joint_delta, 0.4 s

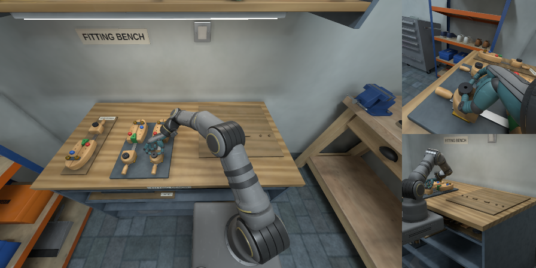R joints -22 50 14 72 47 72 -69, 367 380 61, -59 8 -80, -1 99 10, 14, tips 13 20 91, 15 56 92, 5 38 53. Torso joints 475. Base. Head 0 49. Camera 17 159 624, 65 0 -76, 0 -100 0

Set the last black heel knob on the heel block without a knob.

R501503500500500499497486t499504498i501494498m500500501 B500500500
